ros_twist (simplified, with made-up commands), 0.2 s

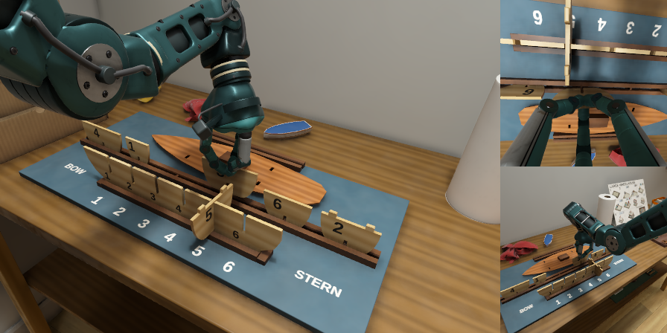R 427 282 98, -6 6 -100, -26 96 8, 0, tips 0 -6 151, 6 3 151, -11 6 153. Camera 290 -215 452, 28 78 -56, 95 -32 3

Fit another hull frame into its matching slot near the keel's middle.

twist: {linear: {x: 0.006, y: -0.001, z: 0.103}, angular: {x: 0.01, y: 0.00, z: 1.03}}
gripper: {position: 0.025}
thumb: {thumb_x: 0.000, thumb_y: 0.000, thumb_z: 0.000}
index: {index_x: 0.000, index_y: 0.000, index_z: 0.000}
middle: {middle_x: 0.000, middle_y: 0.000, middle_z: 0.000}
